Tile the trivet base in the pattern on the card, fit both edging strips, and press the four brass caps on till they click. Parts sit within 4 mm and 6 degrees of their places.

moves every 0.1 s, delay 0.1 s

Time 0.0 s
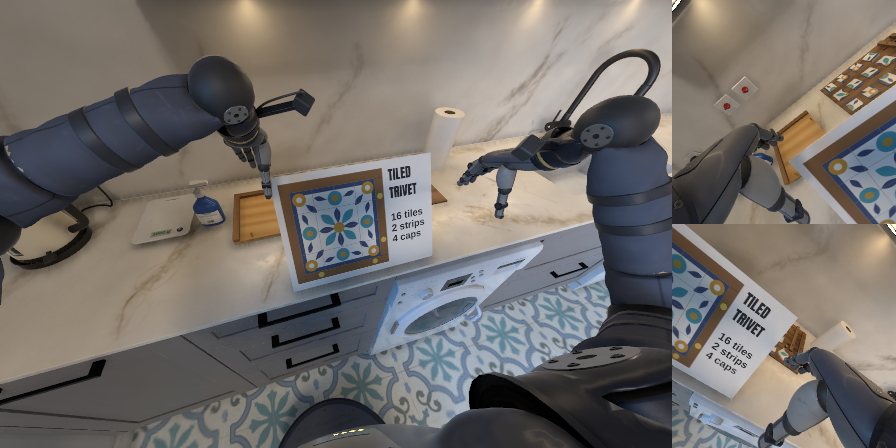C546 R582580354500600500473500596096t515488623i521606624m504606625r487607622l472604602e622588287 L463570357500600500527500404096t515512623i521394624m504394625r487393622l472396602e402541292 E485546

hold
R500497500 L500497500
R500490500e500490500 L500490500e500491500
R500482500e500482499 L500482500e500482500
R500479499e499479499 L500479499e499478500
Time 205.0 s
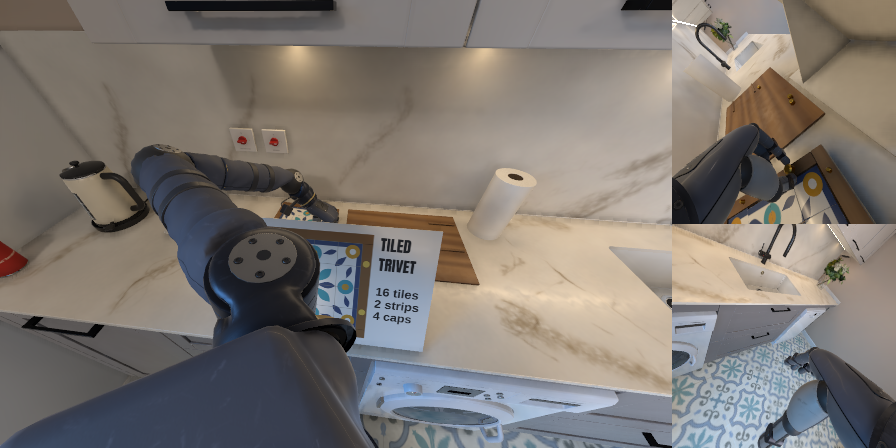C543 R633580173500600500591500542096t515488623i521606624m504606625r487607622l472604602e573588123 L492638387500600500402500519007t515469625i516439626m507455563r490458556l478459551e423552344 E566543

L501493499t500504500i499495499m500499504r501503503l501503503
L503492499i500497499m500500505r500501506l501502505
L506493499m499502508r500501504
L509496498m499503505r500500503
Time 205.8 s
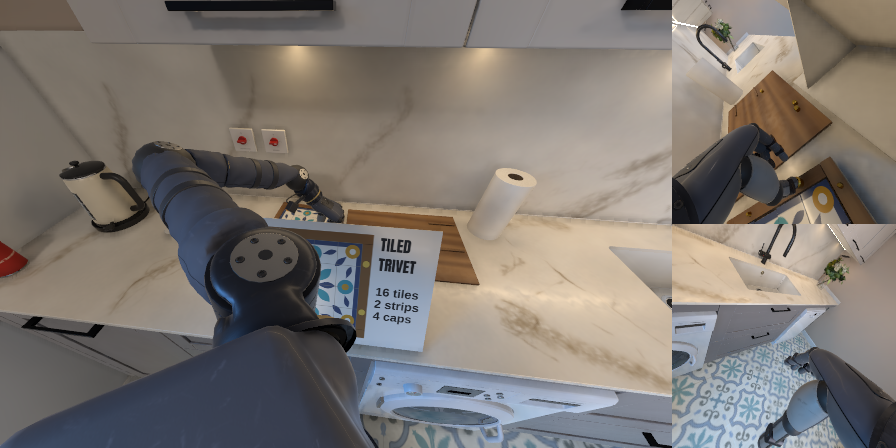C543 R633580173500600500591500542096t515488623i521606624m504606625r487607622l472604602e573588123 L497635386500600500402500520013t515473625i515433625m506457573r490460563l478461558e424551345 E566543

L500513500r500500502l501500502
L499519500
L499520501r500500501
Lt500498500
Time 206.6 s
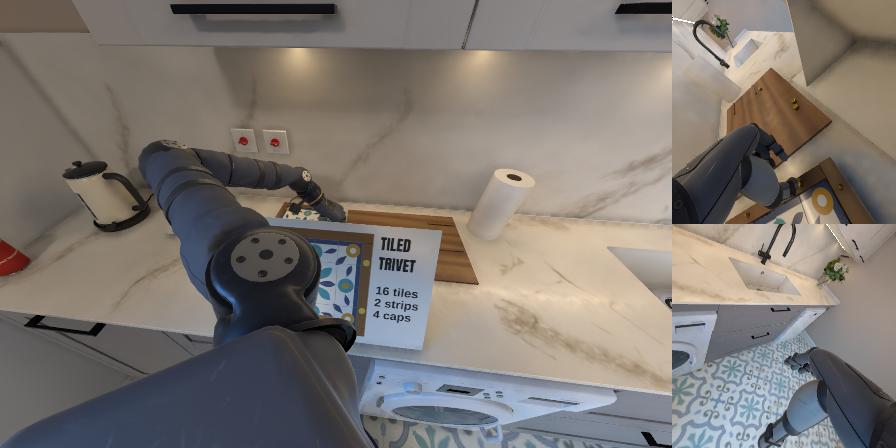C543 R633581174500600501591499542096t515488623i521606624m504606625r487607622l472604602e573589124 L498636388498600501402498519015t515474624i515433625m507456574r490460566l479461560e426551348 E566543

L499498501t500497501
L497496503
L494496502
L489497500t500501500
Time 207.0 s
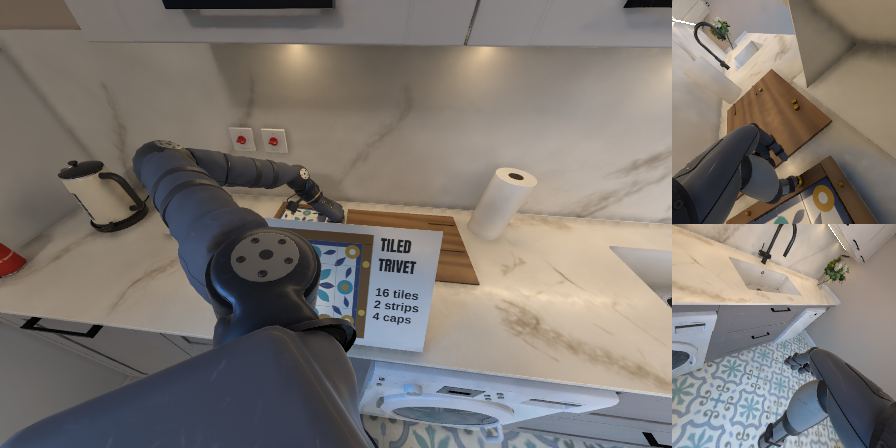C543 R633580173500600500591500542096t515488623i521606624m504606625r487607622l472604602e572588122 L496635386499600500402499520012t515471625i515433625m507456574r490460566l479461560e424551344 E566543

L487500500t500502500
L491505501
L497509502
L500510502
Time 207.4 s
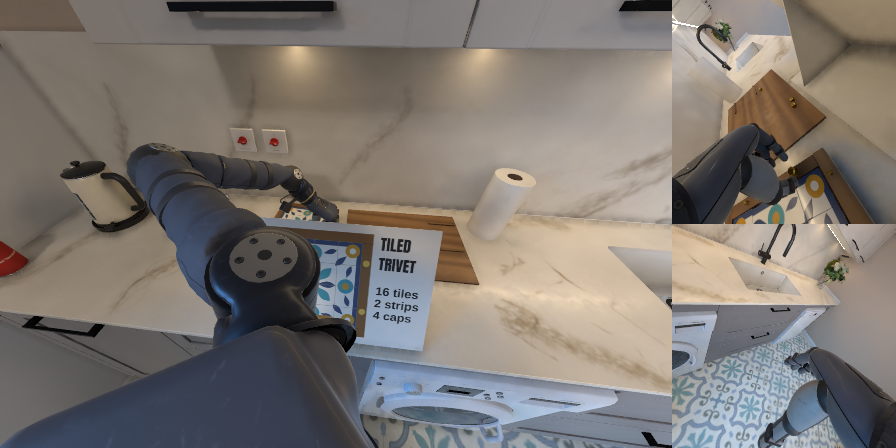C543 R633580174500600501591500542096t515488623i521606624m504606625r487607622l472604602e573588123 L492635388500600500402500519013t515473625i515433625m507456574r490460566l479461560e423551344 E566543

L501507501
L500503499
L499501499
hold
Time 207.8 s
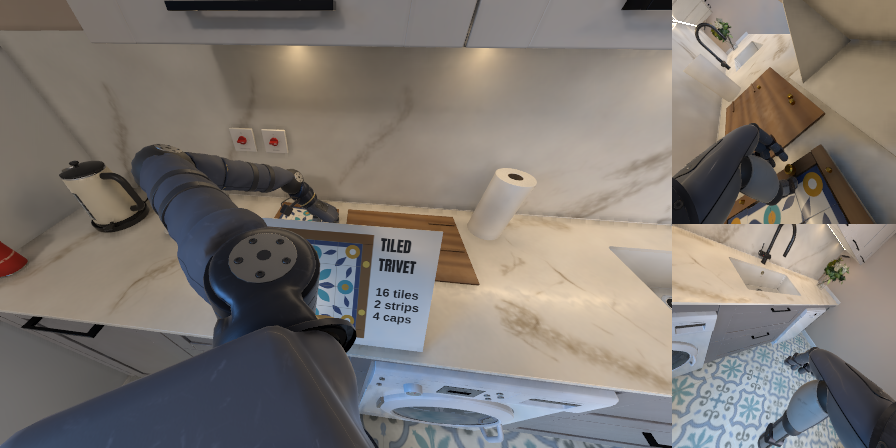C543 R633580173500600500591500542096t515488623i521606624m504606625r487607622l472604602e573588122 L492638387500600500402500519013t515473625i515433625m507456574r490460566l479461560e424552344 E566543

hold
Lt500494500i500504500
Lt500493500i500505500
Li500505500
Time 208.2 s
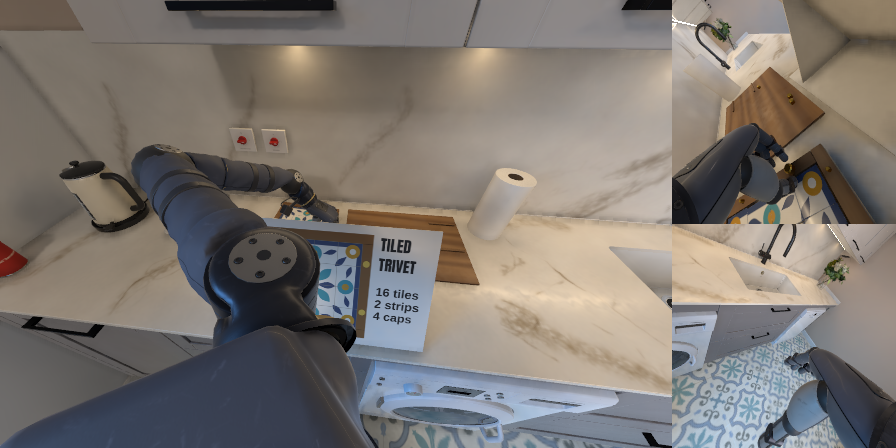C543 R633580173500600500591500542096t515488623i521606624m504606625r487607622l472604602e573588122 L492639387500600500402500519010t515470625i515434625m507456574r490460566l479461560e424552344 E566543

Lt500494499i500505500
Lt500498499i500505500
Li501505500
Lt501497499i501503499
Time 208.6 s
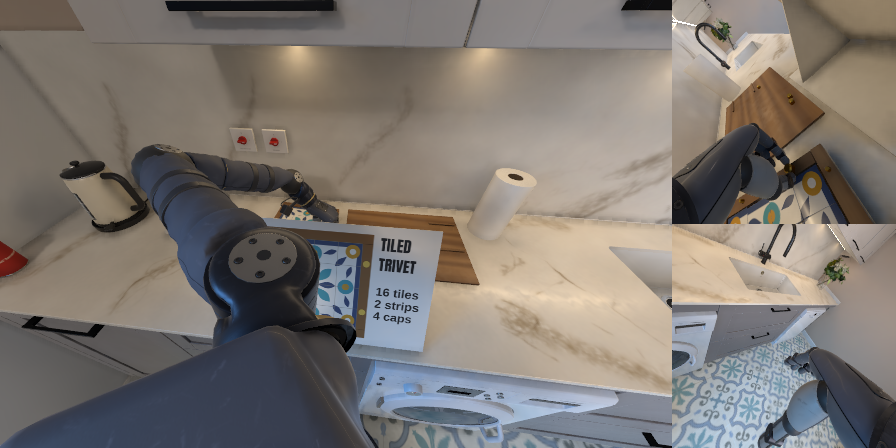C543 R633580173500600500591500542096t515488623i521606624m504606625r487607622l472604602e573588123 L492639388500600500402500519004t515466625i515439626m507456574r490460566l479461560e424552344 E566543

Lt501492498i501506498m500500498r500500499l500499498
Lt501489497i501508497m500500497r500500497l500500497
L500498500m500500497
L500496500m500500497r500500497l501500497
Lm500500497r500500497
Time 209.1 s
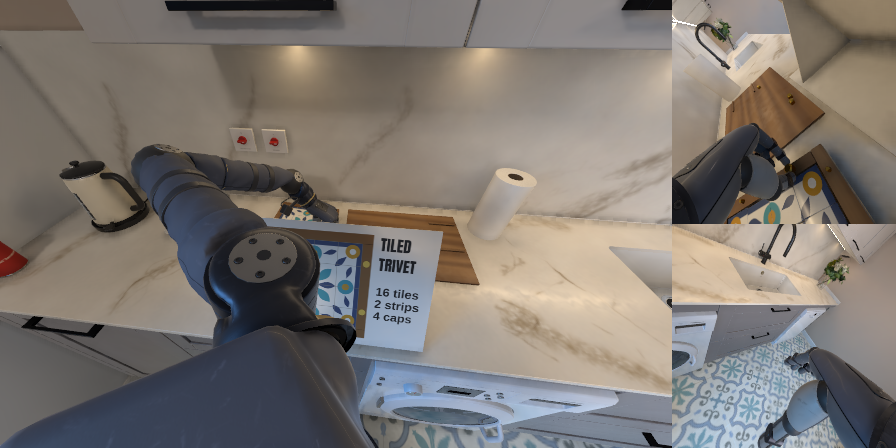C543 R633580173500600500591500542096t515488623i521606624m504606625r487607622l472604602e573588122 L492638387500600500402500519002t515466624i516441625m507456572r490460563l479461557e424552344 E566543

Lm500500497l501499498
Lm500500497r500500497l500500498
hold
Lt501493498i501506498m500500498l500500499
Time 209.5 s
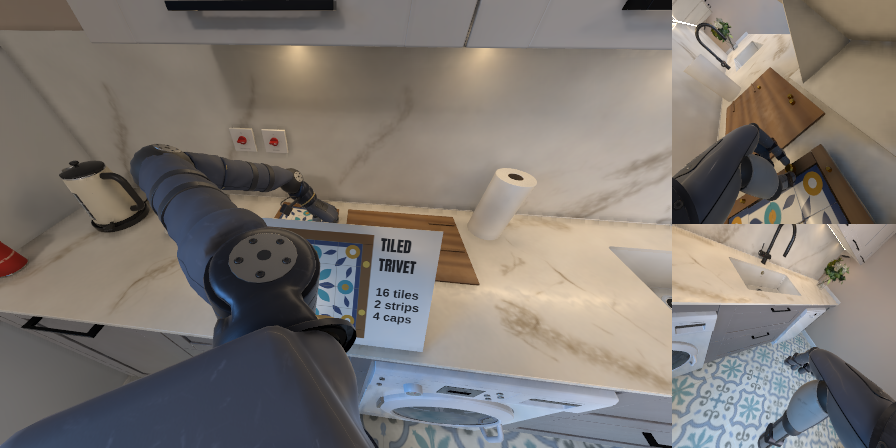C543 R633580173500600500591500542096t515488623i521606624m504606625r487607622l472604602e573588122 L492638387500600500402500519002t515465624i516440625m507456568r490460560l479460554e423552344 E566543

L501499500t500498499i500502499m500500501r500500501
L501500499t500501500i500499500l500500501
L500499499t500502500i500498500
L501496499t500503500i499496500
L509491499500502500500t500504500i499495500
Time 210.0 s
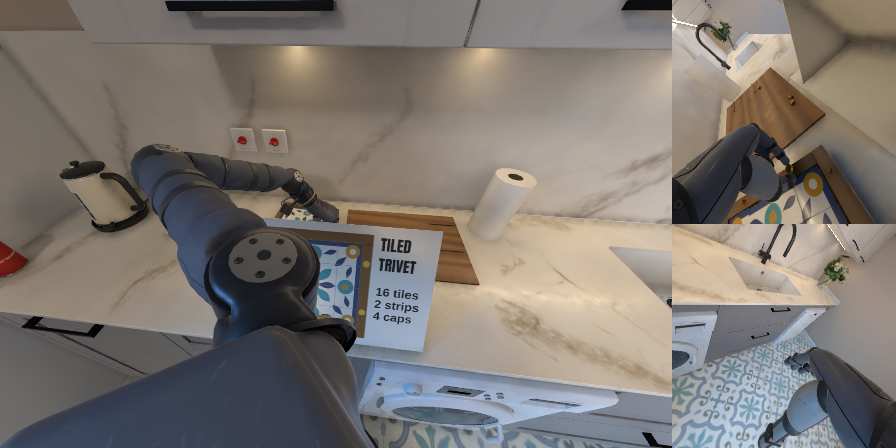C543 R633580173500600500591500542096t515488623i521606624m504606625r487607622l472604602e573588123 L492638387500600500402500519004t515467624i516440625m507456568r491460560l479460554e423552344 E566543

L520488497500503500500t500505500i499495500m500500502r500500502l501500502
L535492495500505500500r500499504l500500502
L548497493500507500500i500498500m500500502
L555500492500508500500m499500502r499500503l500500502
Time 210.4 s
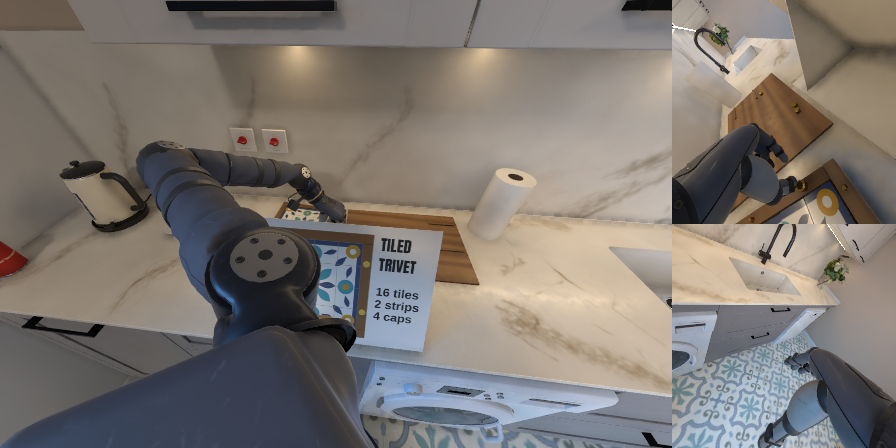C543 R633580174500600500591500542096t515488623i521606624m504606625r487607622l472604602e573588123 L501634386500600500403500524012t514472624i515434625m507456570r491460562l479461556e427551347 E566543

L555500492500508500500m499500502
L554500492500508500500m500500502l500500502
L554500491500508500500m500500502r500500501l500500502
L554500491500508500500
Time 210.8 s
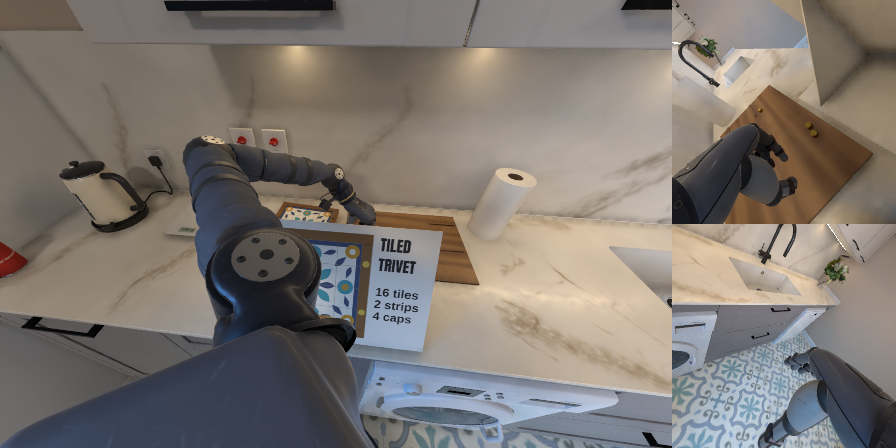C543 R633580173500600500591500542096t515488623i521606624m504606625r487607622l472604602e572588122 L521634384500600500406500534013t514473624i515433625m506456572r490460565l479461558e440554358 E566543

L554500492500507500500m500501501
L554500491500507500500
L554499491501508499500
L554500491501508499500
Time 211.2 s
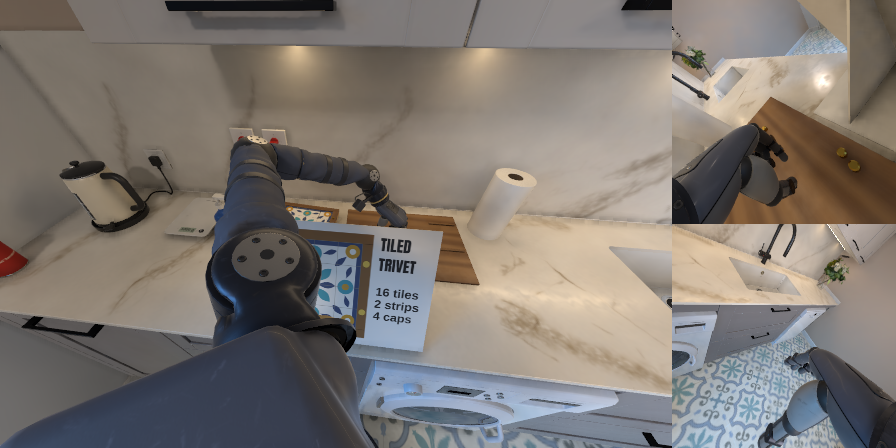C543 R633580173500600500591500542096t515488623i521606624m504606625r487607622l472604602e573588122 L547634380499600499411500545013t514473624i515433625m506457574r490460566l478461560e459557366 E566543

L554500492500508500500e553505507
L554503492500507500500e554505503
L553505492501507499500e553507499
L544510492500505500500e547509496
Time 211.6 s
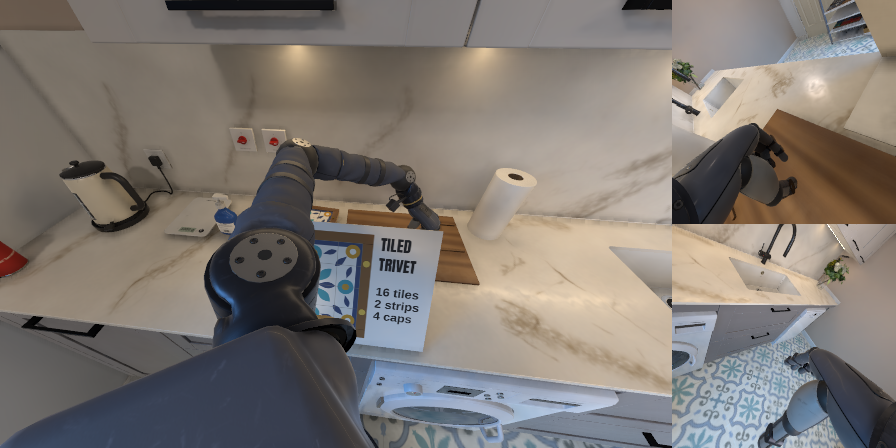C543 R633580173500600500591500542096t515488623i521606624m504606625r487607622l472604602e573588122 L570634377500600500417500555013t514473624i515433625m506457574r490460566l478461560e482560369 E566543

L533511494500503500500
L518507498
hold
L499500500
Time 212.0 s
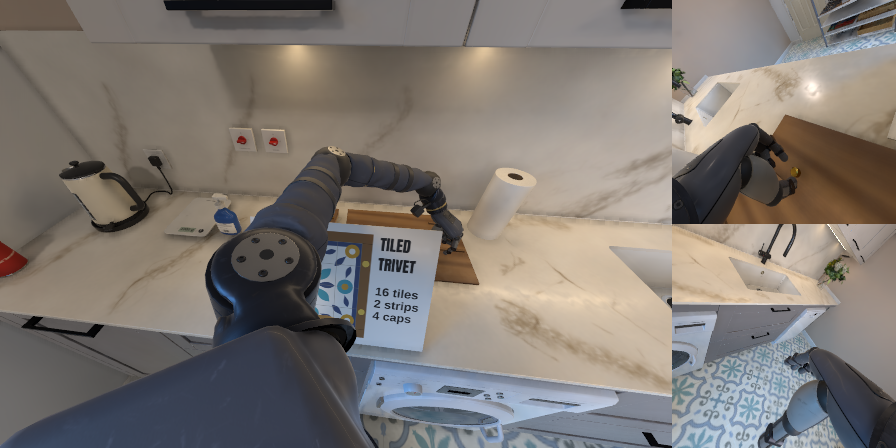C543 R633580173500600500591500542096t515488623i521606624m504606625r487607622l472604602e572588123 L585638374499600500420500560013t514473624i515433625m506457574r490460566l478461560e497563368 E566543

L499500500
L500501500
L500506500
L500511500500501500500
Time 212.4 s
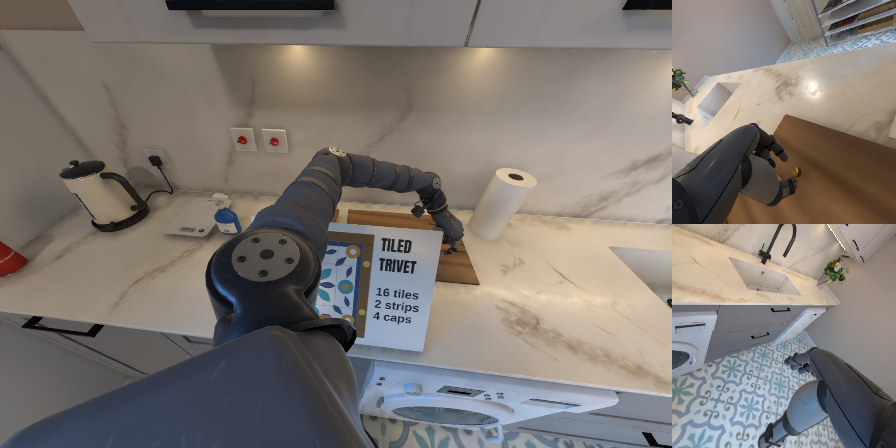C543 R633580173500600500591500542096t515488623i521606624m504606625r487607622l472604602e573588123 L585638374500600500420500560013t514473624i515433625m506457574r490460566l478461560e498564368 E566543

L500512500
L500510500
L499507500
hold
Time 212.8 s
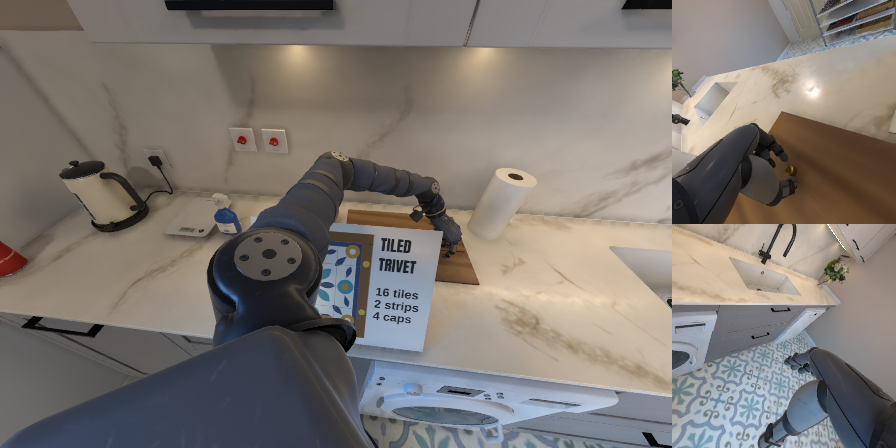C543 R633580173500600500591500542096t515488623i521606624m504606625r487607622l472604602e573588122 L585643374500600500420500561013t514473624i515433625m506457574r490460566l478461560e499566367 E566543

L500500500
hold
Lt501496500i500504500
Lt500495500i500505500
Li500505500
Lt500496500i500505500
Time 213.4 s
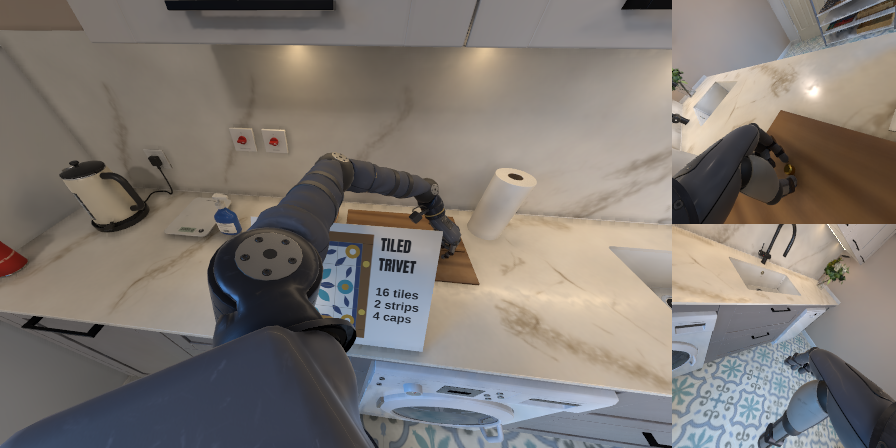C543 R633580173500600500591500542096t515488623i521606624m504606625r487607622l472604602e573588123 L585644374500600500420500560010t515471624i515434625m506457574r490460566l478461560e499566367 E566543

Lt500496500i500505500
Lt501496500i501506500
Lt500499499i500502499
Lt501495498i501506498m500500499r500500499l501500499
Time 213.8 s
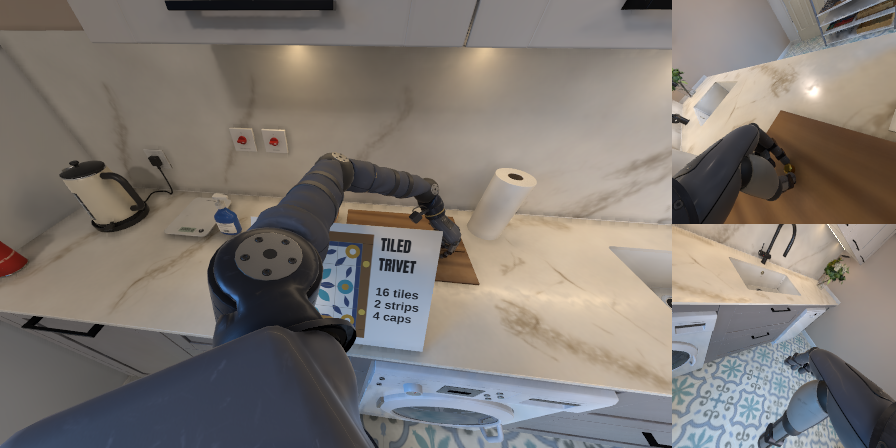C543 R633580173500600500591500542096t515488623i521606624m504606625r487607622l472604602e573588123 L585643374500600500420500560003t515467625i515440626m506457574r490460566l478461560e499566367 E566543

L500498500t501491497i502509497m500500497r500500497l501500497
L500487500
L498475501500499500500m500500497r500500497l501500497
L486472507500497500500m500500497r500500497l501500498
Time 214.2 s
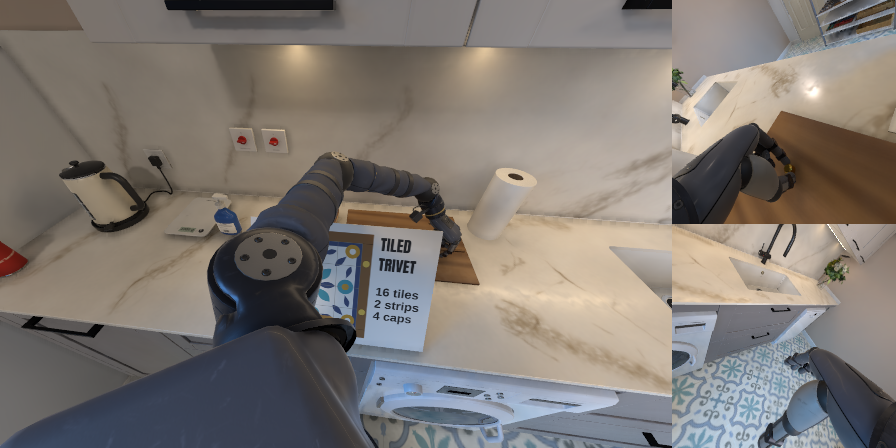C543 R633580173500600500591500542096t515488623i521606624m504606625r487607622l472604602e573588122 L585642374500600500420500560002t515466624i516441625m506457571r490460564l479461557e498566367 E566543

L471477513500496500500m500500497l501500498e469485506
L458487519500494500500m500500497r500500497l500500498e460488505
L453495522500493500500e456493502
L451500524500493500500m500500497r500499497l500500498e456496499
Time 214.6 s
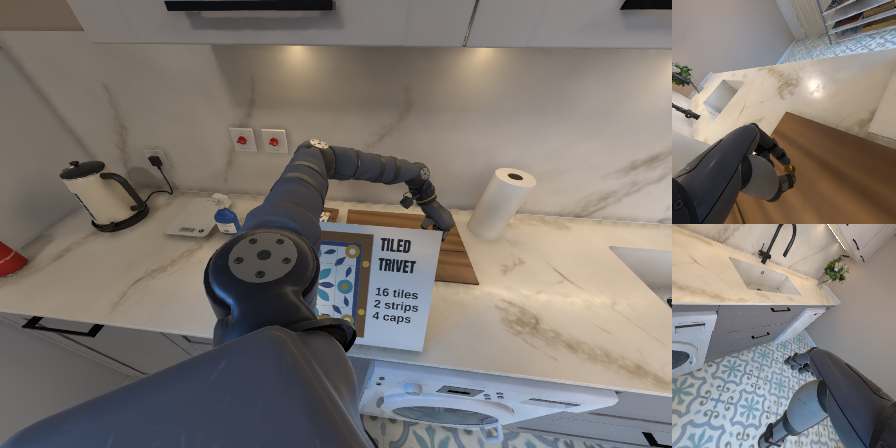C543 R633580174500600500591500542096t515488623i521606624m504606625r487607622l472604602e573588123 L574632379500600500417500555002t515466624i517441626m507456568r490460561l479461555e486560370 E566543

L451500524499493500500e459496497
L452500523499492500500m500500497r500499498l500499498
L451500523500492500500
L451499523500493500500
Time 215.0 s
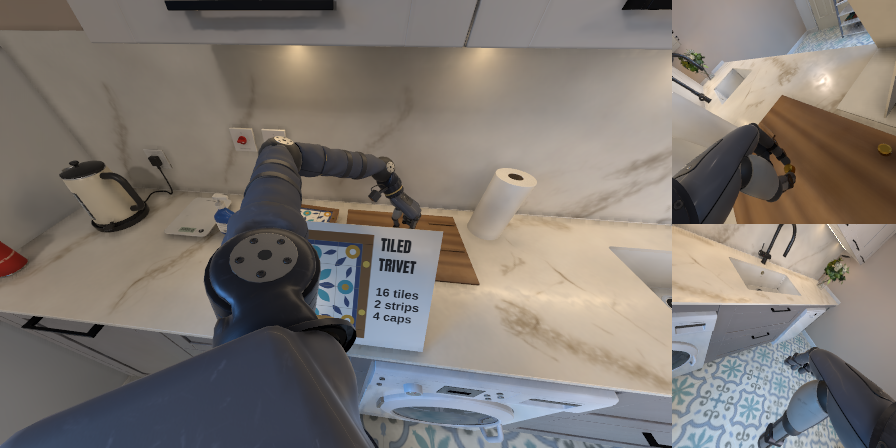C543 R633580173500600500591500542096t515488623i521606624m504606625r487607622l472604602e573588122 L556632388500600500412500547002t515466624i517441626m507456565r490460558l479460553e468558368 E566543

L451500523500493501500t502492498m500499499r500499499l500499499
L451500523500493501500
L451500524500492500500
L452500524500492500500r499499499l500499500
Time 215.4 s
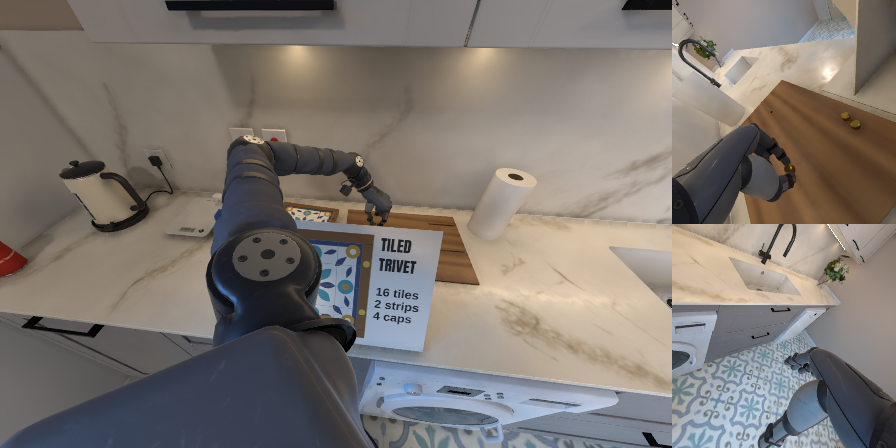C543 R633580173500600500591500542096t515488623i521606624m504606625r487607622l472604602e573588122 L535632397500600500407500537003t515466624i517441626m507456563r490459557l478459551e454556364 E566543

L451500523500493500500
L451502523500493500500
L453504523500493501500
L460508519500495501500
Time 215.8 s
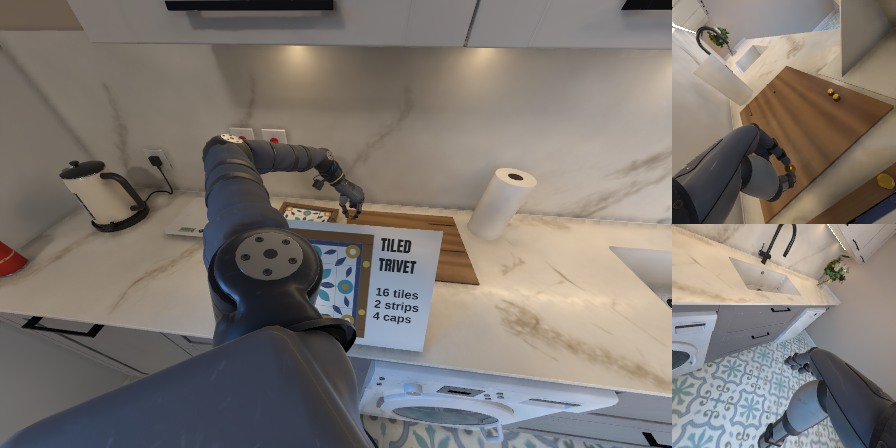C543 R633580173500600500591500542096t515488623i521606624m504606625r487607622l472604602e573588123 L514632407500600500404500527003t516466624i517441626m507455563r490458556l478458551e445554360 E566543

L469509515500497500500
L483507508
hold
hold
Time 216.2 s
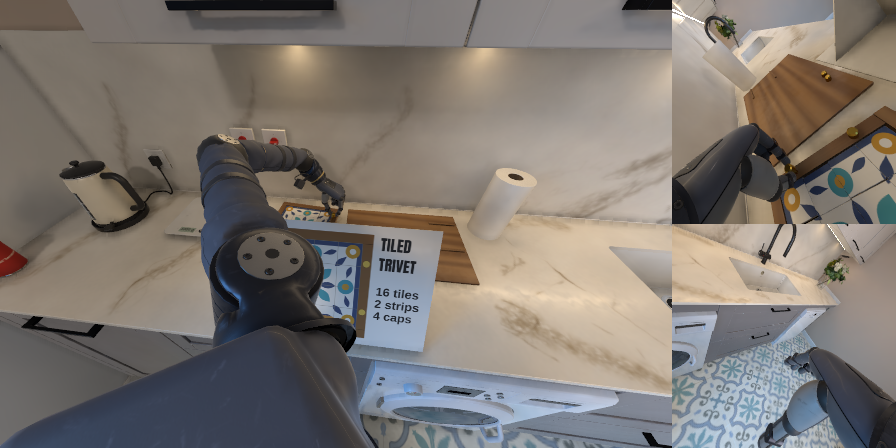C543 R633580173500600500591500542096t515488623i521606624m504606625r487607622l472604602e573588122 L498635415500600500402500520003t516466624i517441626m507455563r490458556l478458551e444554359 E566543

hold
hold
L500501500
L500502500
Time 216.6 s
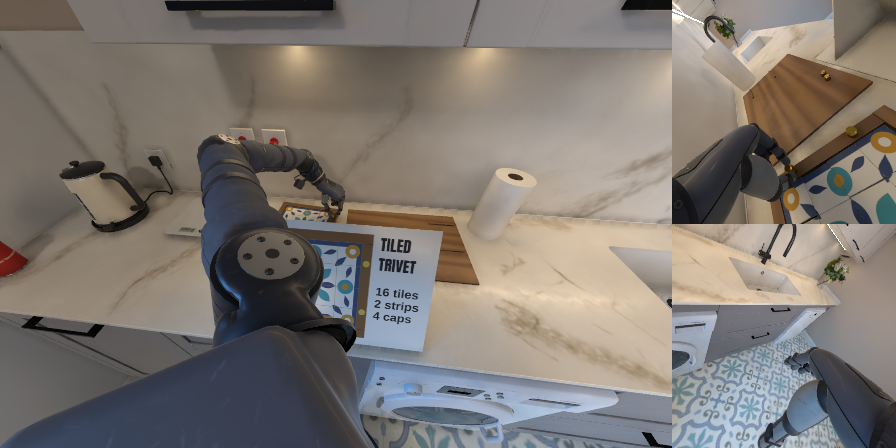C543 R633580173500600500591500542096t515488623i521606624m504606625r487607622l472604602e573588123 L498636415500600500402500520003t516466624i517441626m507455563r490458556l478458551e444554360 E566543

L500503500
L500504500
L500504500
L500504500
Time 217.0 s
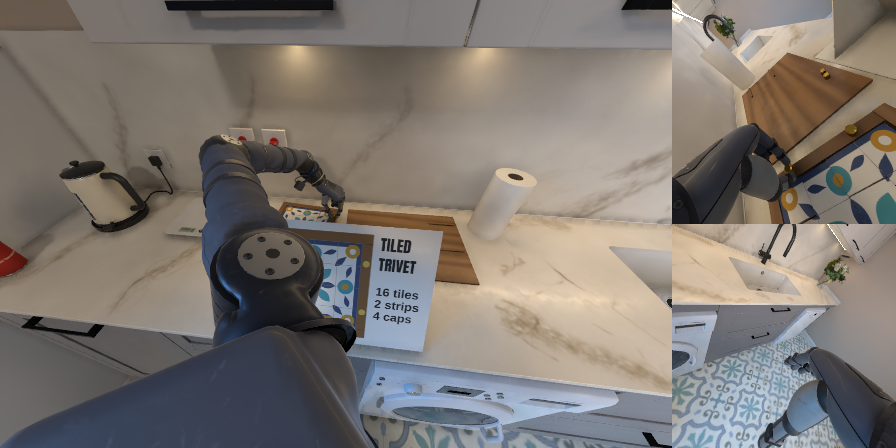C543 R633580173500600500591500542096t515488623i521606624m504606625r487607622l472604602e573588123 L498637415500600500402500520003t516466624i517441626m507455563r490458556l478458551e444554360 E566543

hold
hold
hold
L500500500t501496499i500504499
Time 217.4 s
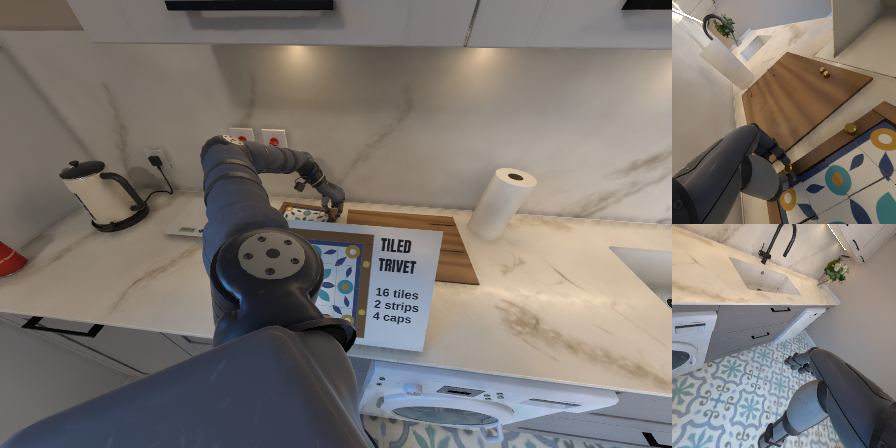C543 R633580173500600500591500542096t515488623i521606624m504606625r487607622l472604602e573588122 L498638415500600500402500520003t516466624i517441626m507455563r490458556l478458551e445554360 E566543

L500501500t499500500i500501500
Lt500502500i500499500
L500500500t500503500i500497500
L500497500t500504500i500496500
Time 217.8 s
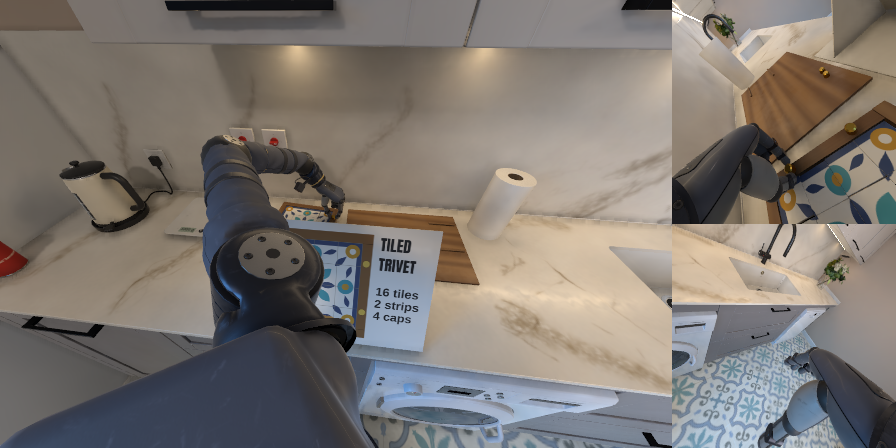C543 R633580173500600500591500542096t515488623i521606624m504606625r487607622l472604602e573588123 L498638415500600500402500520005t515468624i516440626m507455563r490458556l478458551e445554360 E566543

L500495500t500505500i499494500m500500502r500501502l500501501
L501493499m500501505r501503503l501502505
L503492498t500502500m500501504r500501506l500501503
L506493498m500501507r500501504l501501505
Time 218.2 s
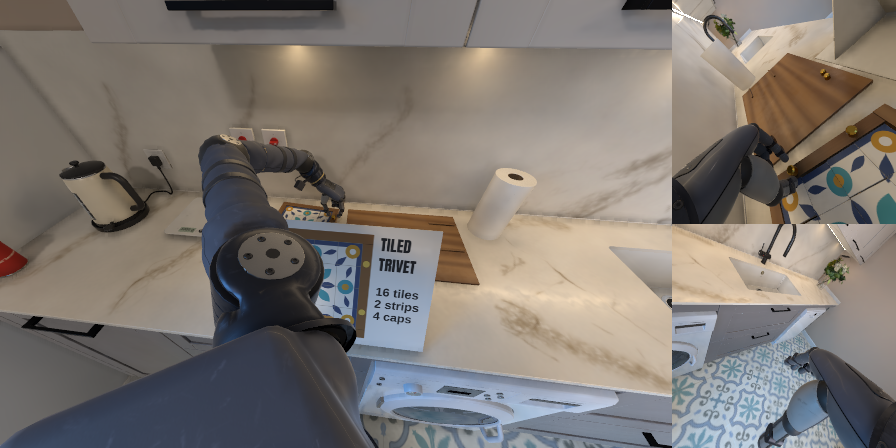C543 R633580173500600500591500542096t515488623i521606624m504606625r487607622l472604602e573588122 L498636414500600500402500520013t515473624i516434626m507456566r490460559l478460554e444554360 E566543

L508495497r500500503l501501504
L510498497m500500505r500500502
L509501498r500500502l500501502
L506505499m499500502r500500502
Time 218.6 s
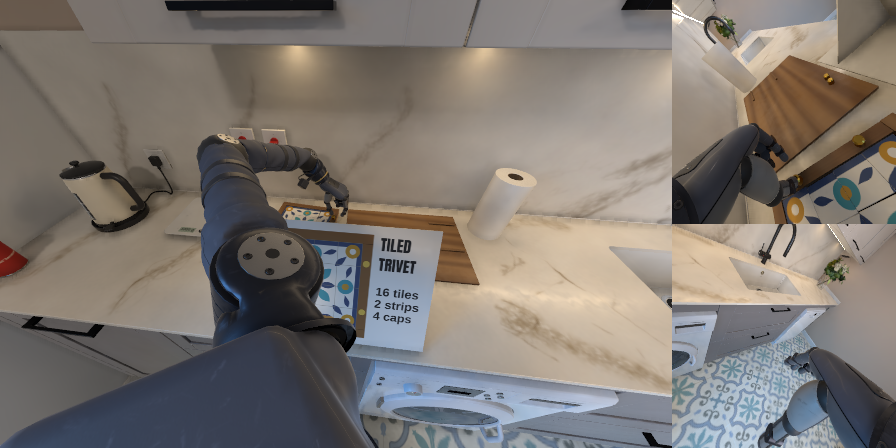C543 R633580173500600500591500542096t515488623i521606624m504606625r487607622l472604602e573588123 L502634413500600500402500520013t515473624i516433626m507457573r490460563l479461558e444554360 E566543

L502508500r500500502l500500501
L499513500r500500502
L499519500t499499500
L500520500
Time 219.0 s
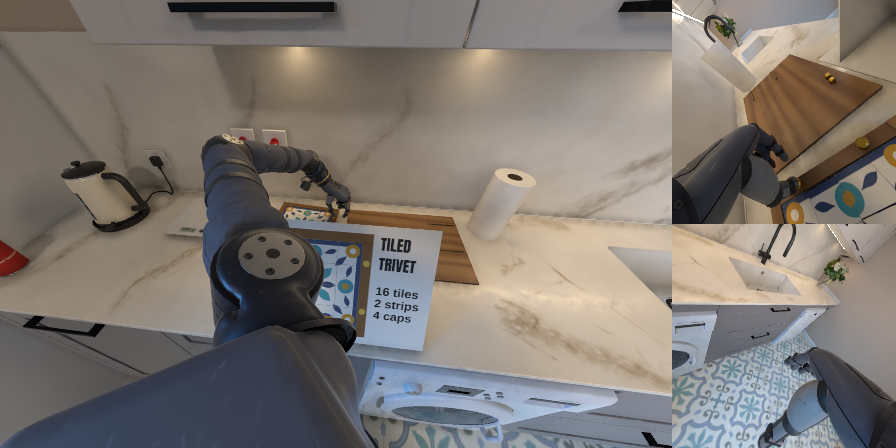C543 R633580174500600501591499542096t515488623i521606624m504606625r487607622l472604602e573588124 L503636414500600501402500520012t515473624i516433626m506457574r490460565l478461559e445554362 E566543

hold
hold
L500519502t501501502
L500517501
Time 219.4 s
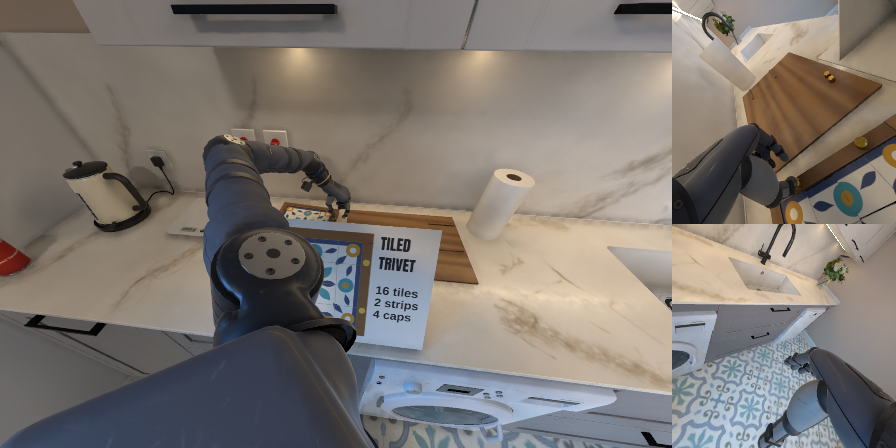C543 R633581174500600501591499542096t515488623i521606624m504606625r487607622l472604602e573589125 L503636415499600501402499519012t515472623i516433626m506457574r490460566l478461559e446555363 E566543

L500508501
L500498501
L497496502t501502501e493500497
L493496502e494501498
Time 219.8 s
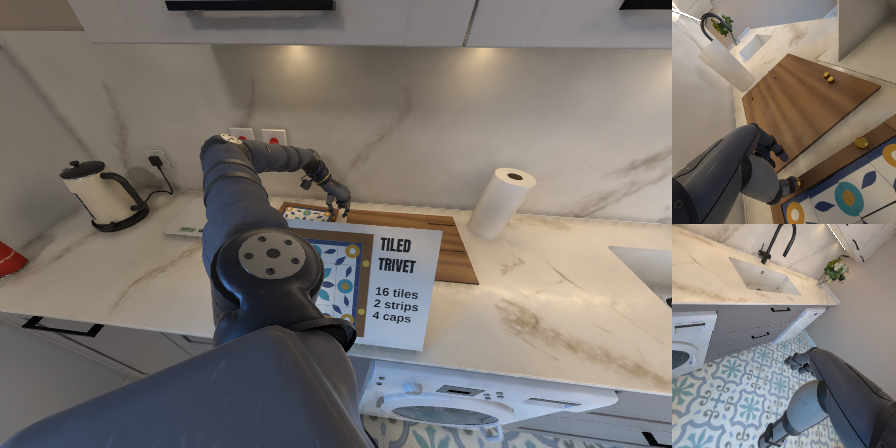C543 R633580173500600500591500542096t515488623i521606624m504606625r487607622l472604602e572588122 L502635413499600500402499520013t515473625i516433626m506457574r490460566l478461559e444554360 E566543

L489497501e496500499
L488499500t500500499e497499500
L492505501e500500501
L497509502e503501501
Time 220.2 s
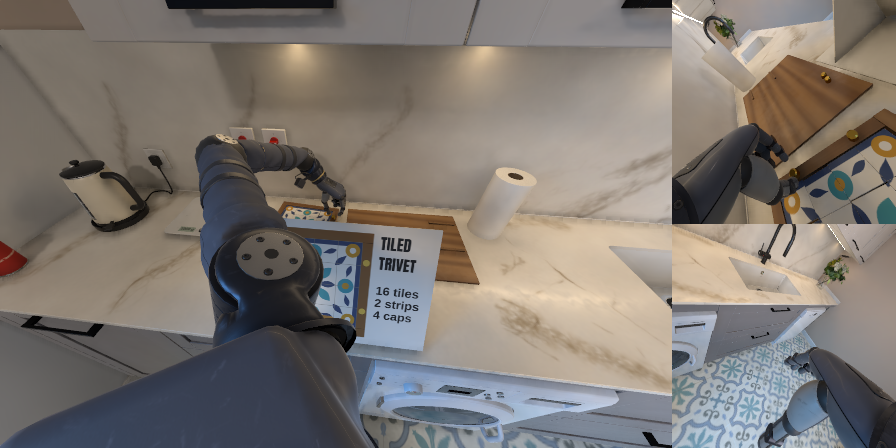C543 R633579174500600501591500542096t515488623i521606624m504606625r487607622l472604602e573588123 L498634414500600500402500520013t515474625i516433626m506457574r490460566l478461559e443554360 E566543

L500510502e505501502
L500507501e504501502
L499504499e502501501
Le501500500
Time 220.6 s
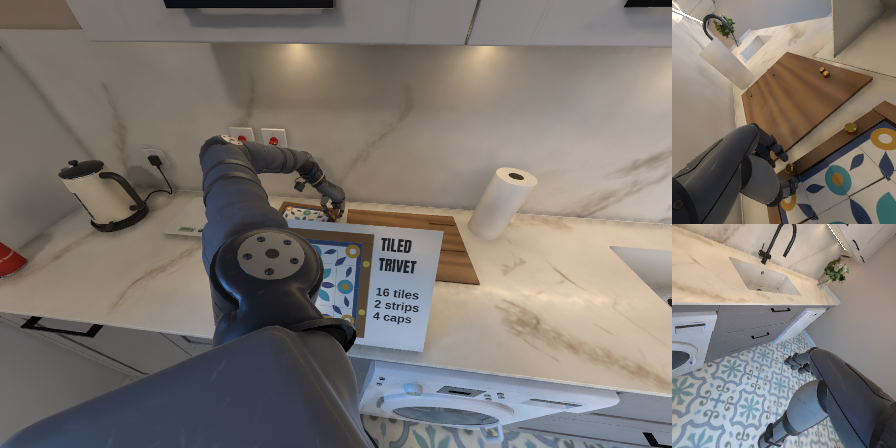C543 R633579173500600500591500542096t515488623i521606624m504606625r487607622l472604602e573588122 L498638414500600500402500520013t515474624i516433626m506457574r490460566l478461559e444554360 E566543

hold
hold
Lt500496500i500506499
hold
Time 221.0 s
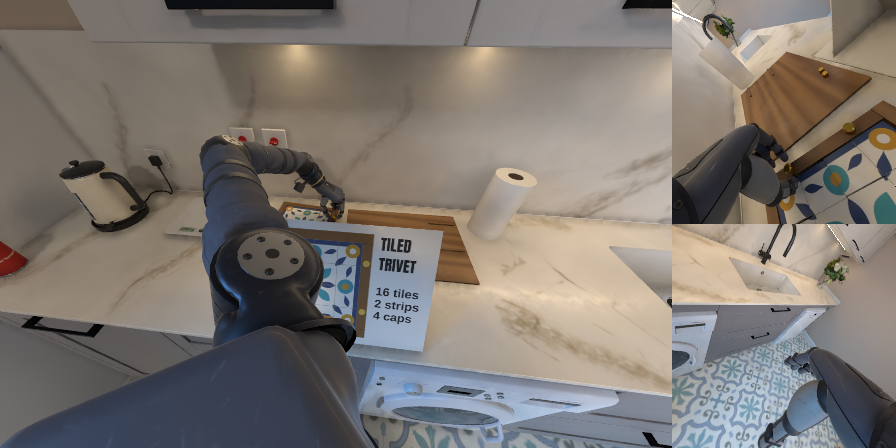C543 R633580173500600500591500542096t515488623i521606624m504606625r487607622l472604602e573588123 L497638414500600500402500520013t515474624i516433626m506457574r490460566l478461559e445554360 E566543

Lt500496500i500506500
Lt500496500i500504500
Li500504500
Lt500496500i500501500
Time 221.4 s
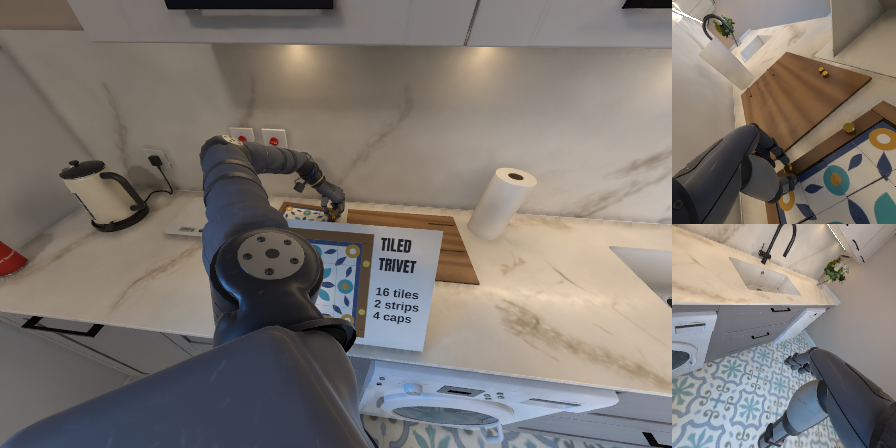C543 R633580174500600500591500542096t515488623i521606624m504606625r487607622l472604602e573588123 L498638414500600500402500520005t515468624i516439626m506457574r490460566l478461559e444554360 E566543

L500500500t500496500
Lt500498499i501504499
Lt500495498i501509497m500500498r500499498l501500499
Lt500493498i501511497m501500497r500500497l501500497
hold
L500498500t500492498m500500497r500500497l501500497
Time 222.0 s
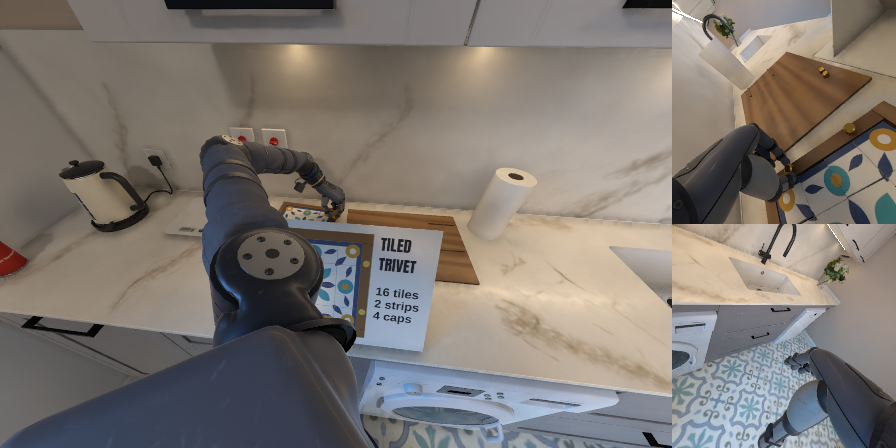C543 R633580173500600500591500542096t515488623i521606624m504606625r487607622l472604602e573588122 L498638414500600500402500520002t515467624i516441625m506457572r490460564l479461558e444554360 E566543

L499497500i501508497m500500497r500500497
L499497500m500500497l500500498
Lm500500497r500500497l500500498
hold
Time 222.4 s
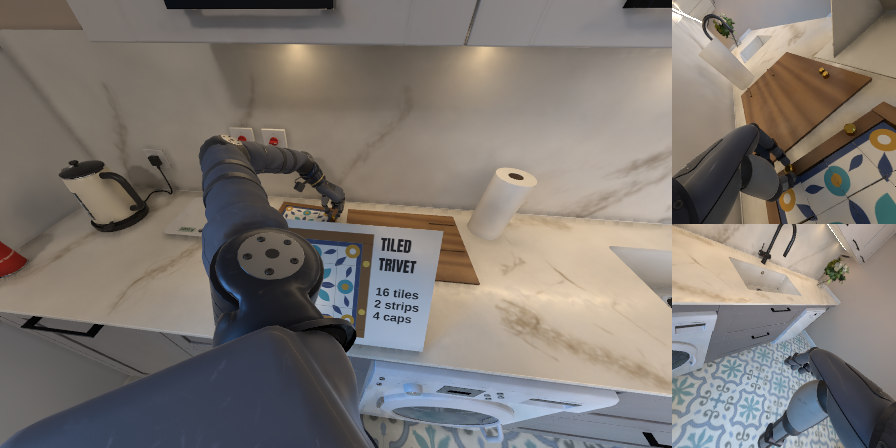C543 R633580173500600500591500542096t515488623i521606624m504606625r487607622l472604602e573588122 L498638414500600500402500520002t515466624i516441626m507457569r490460561l479461555e444554360 E566543

L500498500m500500497r500499497l500499498
Lt500494498i501507498r500499499
L500499500t500498499i500502499m500500501r500500501l501500500
L500500500t500501500i500499500l500501501
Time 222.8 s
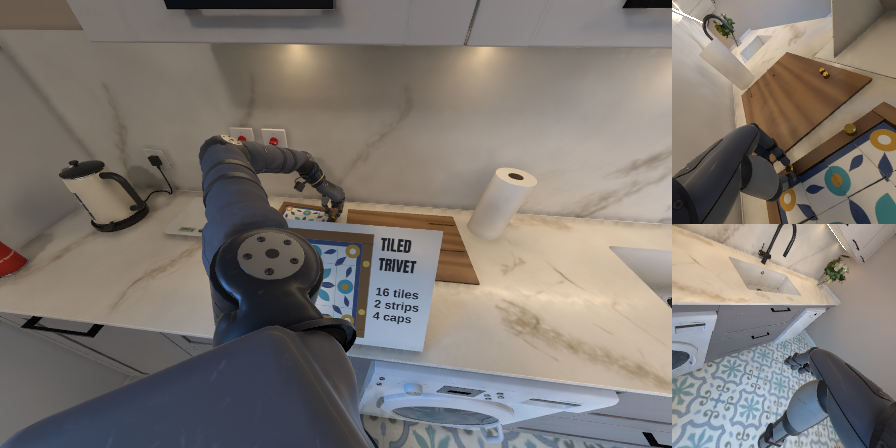C543 R633580173500600500591500542096t515488623i521606624m504606625r487607622l472604602e573588122 L498637414500600500402500520002t515466624i516441626m507457565r490459558l479460553e444554360 E566543

L500499500t500502500i500498500
L501497499t500504500i500497500
L509491497500504500500t500505500i499496500
L520488492500509500500i499494500m500500502r500500502l500500503
L533491481500517500500t500503500m500500505r500500504
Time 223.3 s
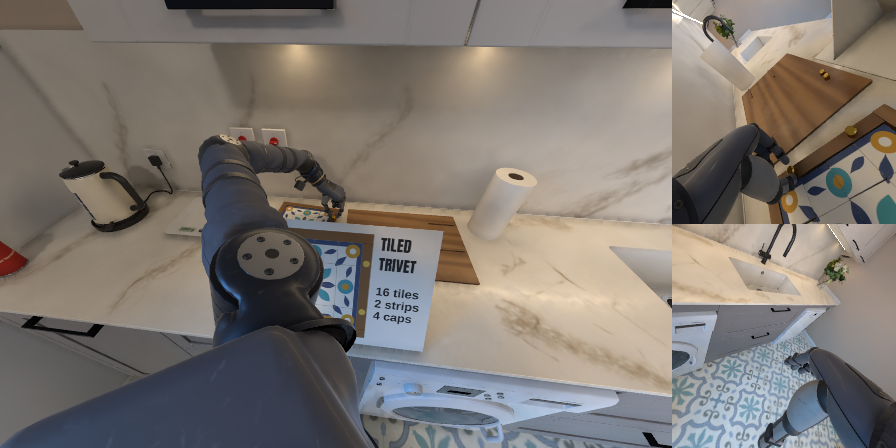C543 R633580173500600500591500542096t515488623i521606624m504606625r487607622l472604602e573588122 L498637414500600500402500521007t515469624i516438625m507457568r490460559l478461554e444554360 E566543

L540497470500524500500m500500505l500500503
L537500459500527500500m500501503r500499503l500500503
L530500453500528500500m500500502r500500502l501500502
L523499448500528500500r500500502l501500502
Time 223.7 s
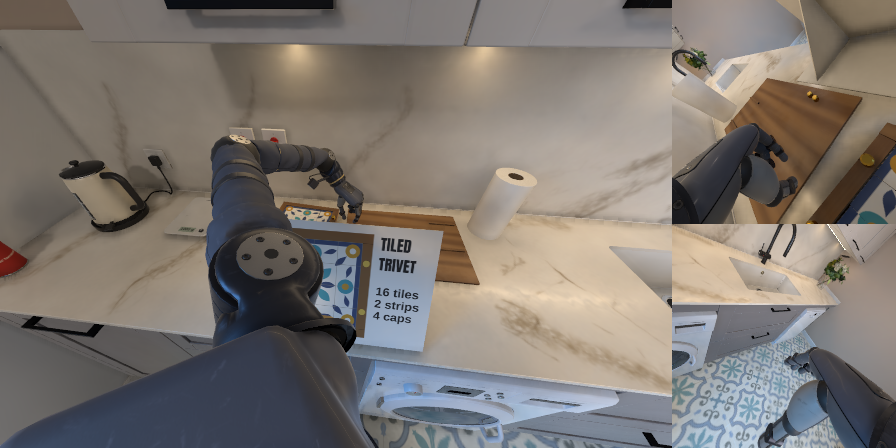C543 R633580173500600500591500542096t515488623i521606624m504606625r487607622l472604602e573588122 L514634402500600500414500551013t515473624i515433626m507457573r491460563l478461557e449555362 E566543

L520500446499527500500
L518504446499526500500
L516509448499524500500r500500501
L513511455500520500500
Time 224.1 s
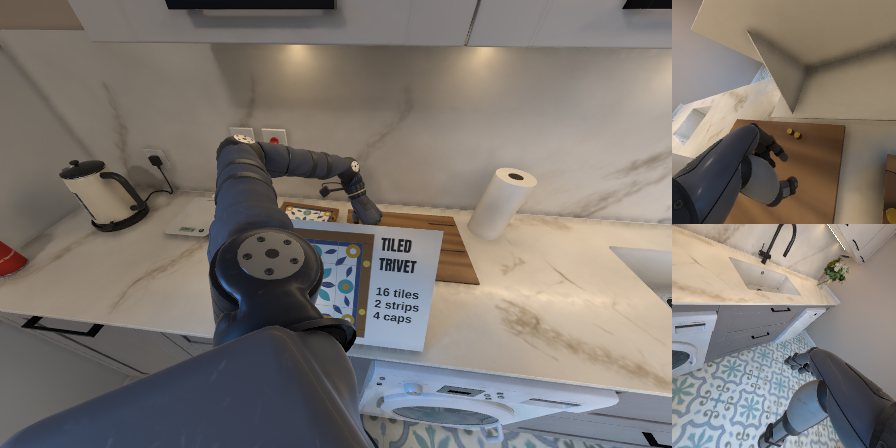C543 R633580174500600500591500542096t515488623i521606624m504606625r487607622l472604602e573588123 L523634383500600500437500578013t515473624i515433626m507457573r491460565l479461559e452556363 E566543

L510510464500515500500
L505505479499508500500
hold
L500500500
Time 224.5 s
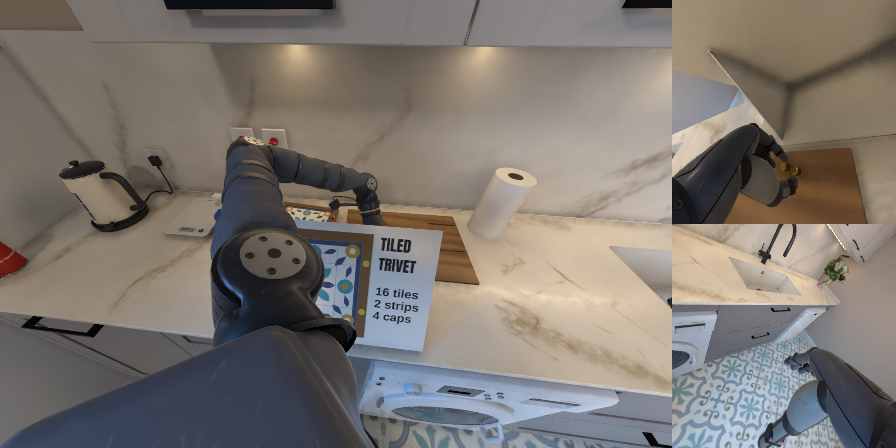C543 R633580173500600500591500542096t515488623i521606624m504606625r487607622l472604602e573588123 L528638365500600500461500592013t515473624i515433626m507457574r491460566l479461559e455557365 E566543

L500500501500500500500
L500500500
hold
L500501500
L500506500
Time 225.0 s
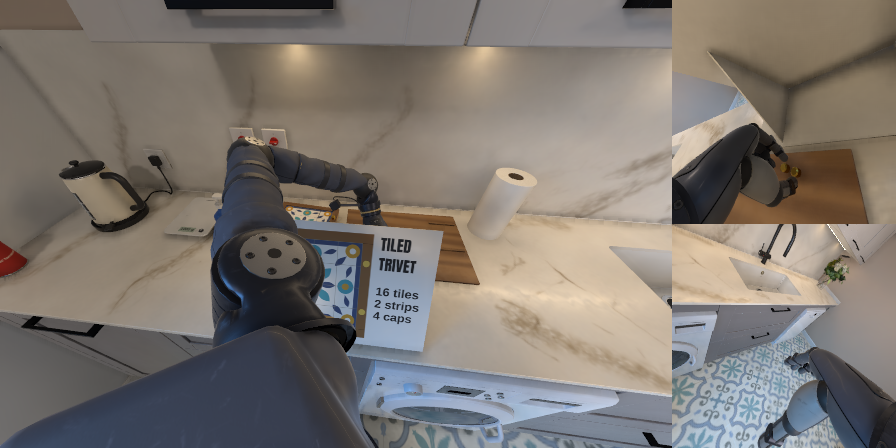C543 R633580173500600500591500542096t515488623i521606624m504606625r487607622l472604602e573588122 L528638365500600500461500592013t515473624i515433626m507457574r491460566l479461559e455557365 E566543

L500511500
L500512500
L500511500
hold
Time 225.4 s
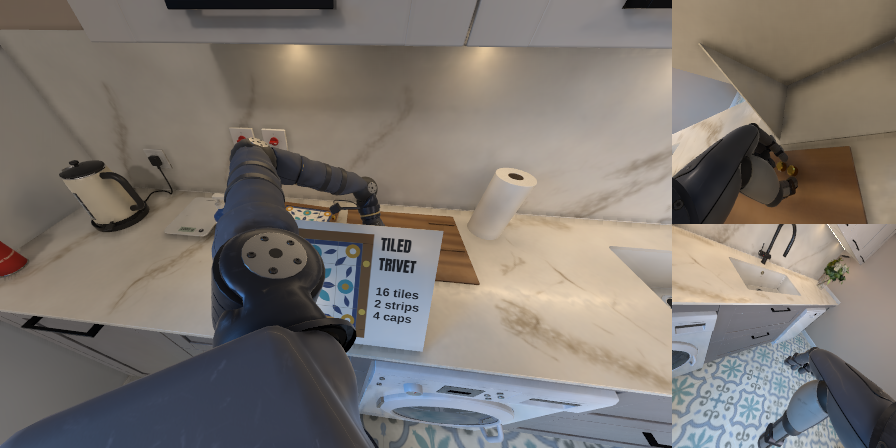C543 R633580173500600500591500542096t515488623i521606624m504606625r487607622l472604602e573588122 L528642365500600500461500592013t515473624i515433626m507457574r491460566l479461559e457558365 E566543

L500502500
hold
hold
Lt500497500i501505500
Lt500496500i501506500
